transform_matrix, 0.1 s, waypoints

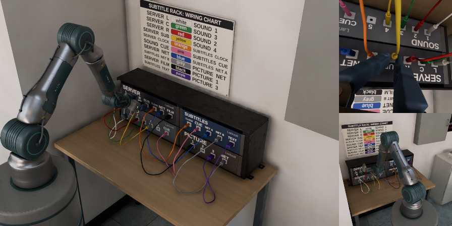R 708 -65 179, 83 -7 -55, 19 97 16, 13. Base. Camera -738 -980 1170, 76 40 -52, 46 -89 -1
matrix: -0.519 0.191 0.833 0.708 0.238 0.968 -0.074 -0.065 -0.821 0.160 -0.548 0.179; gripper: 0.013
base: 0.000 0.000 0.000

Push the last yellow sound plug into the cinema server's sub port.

matrix: -0.508 0.188 0.841 0.716 0.239 0.968 -0.073 -0.067 -0.828 0.164 -0.536 0.180; gripper: 0.008
base: 0.000 0.000 -0.001
